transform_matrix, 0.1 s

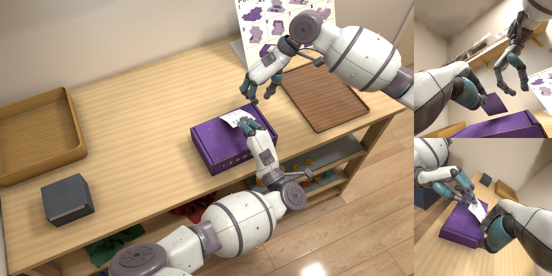R 784 -40 947, 1 2 -100, 10 100 2, 20, tips 21 38 153, 30 78 155, 6 78 154. L 708 55 950, 95 3 -31, -30 -18 -94, 0, tips 21 -50 153, 25 -67 155, 9 -55 83. Base. Camera 187 352 1808, 51 -17 -84, -39 -92 -5
right matrix: -0.995 0.096 0.007 0.784 0.096 0.995 0.019 -0.040 -0.005 0.019 -1.000 0.947; gripper: 0.020; thumb: 0.021 0.038 0.153; index: 0.030 0.078 0.155; middle: 0.006 0.078 0.154
left matrix: 0.085 -0.298 0.951 0.708 -0.984 -0.175 0.033 0.055 0.157 -0.938 -0.308 0.950; gripper: 0.000; thumb: 0.021 -0.050 0.153; index: 0.025 -0.067 0.155; middle: 0.009 -0.055 0.083
base: 0.000 0.000 0.000

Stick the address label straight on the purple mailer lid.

right matrix: -0.995 0.096 0.007 0.784 0.096 0.995 0.019 -0.040 -0.005 0.019 -1.000 0.946; thumb: 0.022 0.038 0.153; index: 0.030 0.078 0.154; middle: 0.006 0.078 0.155
left matrix: 0.079 -0.300 0.951 0.709 -0.985 -0.173 0.027 0.055 0.157 -0.938 -0.309 0.935; thumb: 0.022 -0.052 0.152; index: 0.025 -0.064 0.154
